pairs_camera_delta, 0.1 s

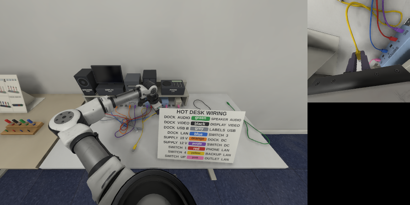R 25 65 712, 21 64 74, -47 -60 65, 13. Base. Head 0 43. Camera 638, 0 -73 -68

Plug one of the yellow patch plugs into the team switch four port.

position x=+18 y=-24 z=+24 rotation rx=+0.0 ry=-12.8 rz=-11.9 grip=-13
